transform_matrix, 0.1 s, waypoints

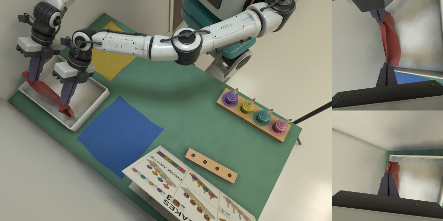R 805 -160 905, 68 8 -73, -70 -23 -67, 2. L 752 -3 904, 68 8 -73, -70 -23 -67, 2. Base. Camera 634 462 1590, -22 -29 -93, -81 59 0
right matrix: 0.223 -0.703 0.675 0.805 -0.970 -0.230 0.080 -0.160 0.099 -0.673 -0.733 0.905; gripper: 0.002
left matrix: 0.222 -0.703 0.676 0.752 -0.970 -0.232 0.078 -0.003 0.102 -0.673 -0.733 0.904; gripper: 0.002
base: 0.000 0.000 0.000

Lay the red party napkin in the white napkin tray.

right matrix: 0.223 -0.684 0.695 0.807 -0.969 -0.231 0.084 -0.160 0.103 -0.692 -0.714 0.893; gripper: 0.005
left matrix: 0.218 -0.688 0.692 0.754 -0.971 -0.223 0.085 -0.003 0.095 -0.691 -0.717 0.893; gripper: 0.005
